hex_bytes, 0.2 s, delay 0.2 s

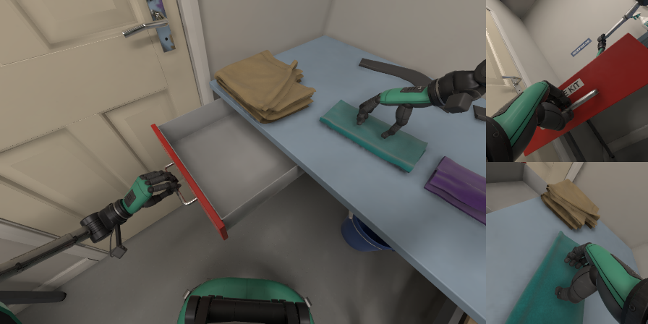R 361 370 382, -4 100 0, -66 -3 75, 55, tips 15 12 124, 21 81 125, 4 82 125, -12 82 121, -27 84 109. L -214 503 268, 70 47 54, -38 88 -27, 1, tips 16 -40 123, 22 -56 125, 4 -56 124, -13 -58 121, -27 -55 109. Base. Head 3 42. Camera 1204, -1 81 58, 100 1 0

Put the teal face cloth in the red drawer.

7FC7FE7F88008008006D2800800800800800800800800800800800800800800800800800800800800800FFF800800800800800800800800800800800800800800800800800800800800
